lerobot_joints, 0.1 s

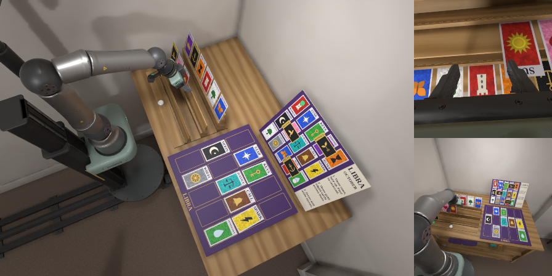R joints -51 -7 -43 124 -15 37 19, 471 25 979, 43 -2 -90, 2 100 -1, 72. Torso joints 390. Camera 301 -595 1860, 16 35 -92, 91 -41 0
{"j1.pos": -51.4, "j2.pos": -7.3, "j3.pos": -43.2, "j4.pos": 124.2, "j5.pos": -15.1, "j6.pos": 36.8, "j7.pos": 18.9, "grip.pos": 65, "t1.pos": 390.4}

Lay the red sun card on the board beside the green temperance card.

{"j1.pos": -49.0, "j2.pos": -8.0, "j3.pos": -32.7, "j4.pos": 128.6, "j5.pos": -27.5, "j6.pos": 29.6, "j7.pos": 37.4, "grip.pos": 65, "t1.pos": 390.5}
